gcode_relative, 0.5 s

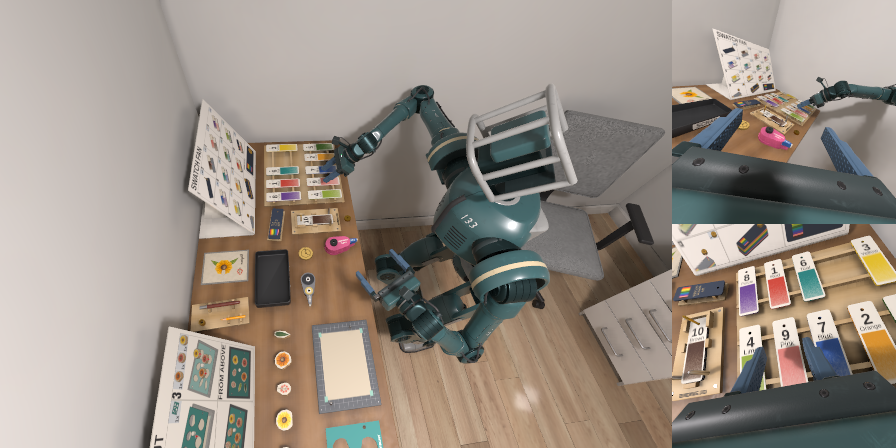R 452 -360 64, 68 1 -73, 1 -100 0, 51. L 361 104 186, 46 -89 -7, -88 -46 9, 110. Base. Camera 585 491 1004, -13 -54 -83, -99 12 7

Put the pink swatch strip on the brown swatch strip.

T1 G91 G1 X7.3 Y-0.9 Z-8.2
